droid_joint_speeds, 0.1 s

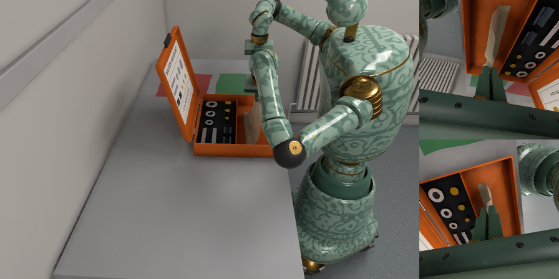R joints 122 32 -85 115 -110 120 -47, 423 -103 230, 0 0 -100, -100 -1 0, 2. L joints 86 43 -46 124 -117 117 131, 418 114 224, 1 -47 -88, 100 1 0, 2. Torso joints 225. Base. Camera 473 1160 861, 10 -78 -62, -99 -10 -2

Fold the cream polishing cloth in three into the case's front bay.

[-0.09, 0.04, 0.01, 0.17, -0.03, -0.06, 0.15, 1.00, -0.14, 0.06, 0.03, 0.17, -0.02, -0.07, 0.09, 1.00, 0.003, 0.000, 0.000, 0.00]
